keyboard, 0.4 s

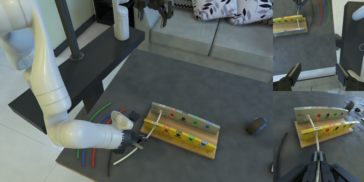R 13 678 350, 61 73 33, 66 -24 -71, 5. L 55 393 686, -7 100 -5, -85 -4 52, 85. Camera 741, 0 76 65, 100 1 0

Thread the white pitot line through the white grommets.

R> d7 w6 q2 x5
